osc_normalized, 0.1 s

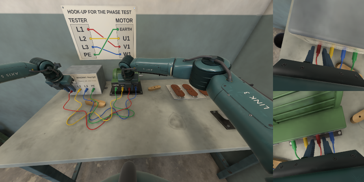R 615 8 59, 41 0 -91, -1 -100 -1, 26. L 620 376 60, 42 0 -91, -1 -100 0, 26. Base. Head -4 35. Camera 117 -6 391, 81 -6 -58, -7 -100 0

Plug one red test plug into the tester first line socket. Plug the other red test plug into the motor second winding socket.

[-0.022, 0.002, 0.022, 0.000, 0.000, 0.000, 0.53, -0.022, 0.002, 0.020, 0.000, 0.000, 0.000, 0.53, 0.000, 0.000, 0.000, 0.000, 0.000]
